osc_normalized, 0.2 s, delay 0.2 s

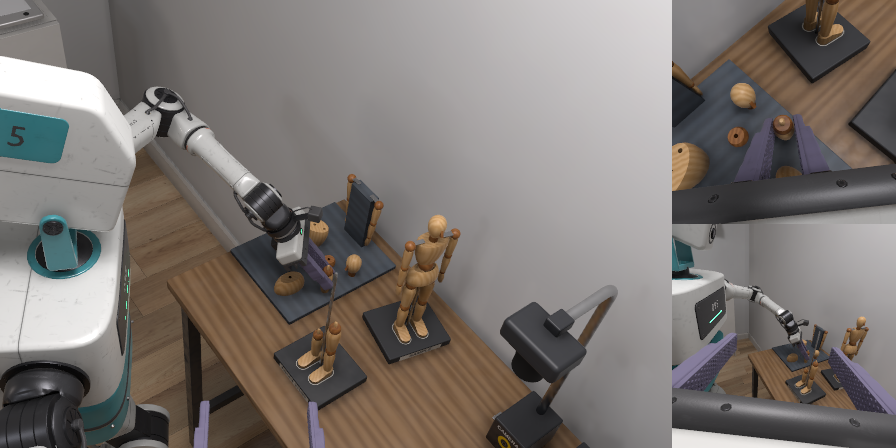R 335 -264 444, 6 98 -21, 100 -6 -3, 128. L 530 265 58, 56 -10 -82, -17 -99 0, 27. Base. Camera 270 -758 1346, 17 67 -73, 99 -13 11

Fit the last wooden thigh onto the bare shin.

[0.000, 0.000, 0.000, 0.000, 0.000, 0.000, -1.00, -0.001, -0.001, 0.101, 0.000, 0.000, 0.000, 0.62, 0.000, 0.000, 0.000]
